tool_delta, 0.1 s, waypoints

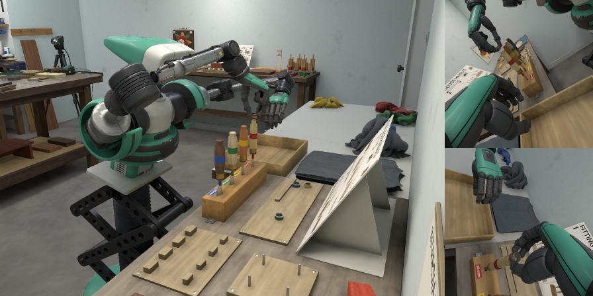R 100 279 1190, 0 100 0, 92 0 39, 13, tips 14 33 124, 23 63 125, 6 61 124, -10 43 56, -22 42 51. L 182 375 1400, -13 94 -32, 35 34 87, 34, tips 15 -22 125, 21 -71 125, 4 -71 126, -12 -72 122, -27 -74 109. Base. Camera 524, 0 32 95, 100 0 0

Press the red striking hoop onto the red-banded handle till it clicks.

R500499507500500500487t502512497i499492498m500496499r500500500l500500500 L500500500500500499499t500500500i500500500m500500500l500499500 B500500500
